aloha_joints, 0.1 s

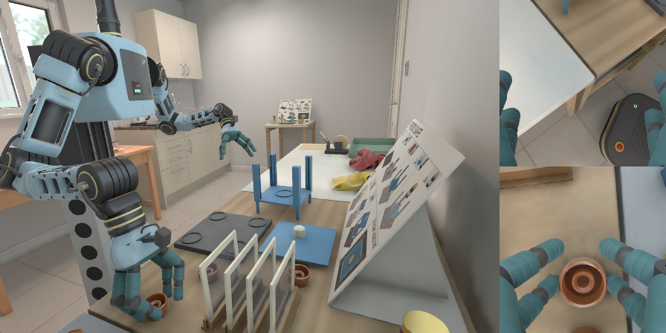R joints -27 17 39 112 29 -79 93, 299 -518 27, 28 -16 -95, -50 -86 0, 27, tips 19 -22 130, 19 21 130, -19 28 131, -19 -28 131. L joints -9 40 -8 123 -112 68 -127, 404 146 130, 28 -65 -71, -89 -46 7, 112, tips 19 66 131, 19 -66 131, -19 -66 131, -19 66 131. Torso joints 771. Base. Camera 473 -875 349, -2 96 -26, 100 1 -6
[-0.155, 0.698, -0.142, 2.146, -1.956, 1.180, -2.220, 1.00, 0.019, 0.066, 0.131, 0.019, -0.066, 0.131, -0.019, -0.066, 0.131, -0.019, 0.066, 0.131, -0.475, 0.291, 0.676, 1.947, 0.498, -1.372, 1.627, 0.24, 0.019, -0.022, 0.130, 0.019, 0.021, 0.130, -0.019, 0.028, 0.131, -0.019, -0.028, 0.131, 0.771, 0.000, 0.000, 0.000]

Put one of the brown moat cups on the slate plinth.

[-0.154, 0.698, -0.142, 2.147, -1.957, 1.180, -2.218, 1.00, 0.019, 0.066, 0.131, 0.019, -0.066, 0.131, -0.019, -0.066, 0.131, -0.019, 0.066, 0.131, -0.475, 0.290, 0.676, 1.945, 0.498, -1.369, 1.626, 0.17, 0.019, -0.019, 0.129, 0.019, 0.015, 0.128, -0.019, 0.014, 0.128, -0.019, -0.014, 0.128, 0.771, 0.000, 0.000, 0.000]
